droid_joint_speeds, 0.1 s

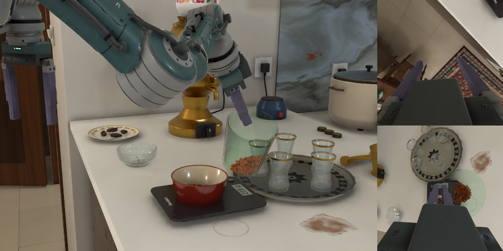R joints 21 37 -10 94 25 -76 65, 456 -352 206, 56 -15 -82, -71 -60 -37, 8. L joints 68 11 -85 110 70 -97 97, 241 -1 219, 0 0 -100, 0 -100 0, 80. Torso joints 846. Camera -350 -593 419, 88 40 -27, 41 -91 1

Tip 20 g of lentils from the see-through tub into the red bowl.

[0.11, 0.14, -0.24, -0.41, -0.11, -0.11, -0.37, 1.00, 0.00, 0.00, 0.00, 0.00, 0.00, 0.00, 0.00, 0.00, 0.000]
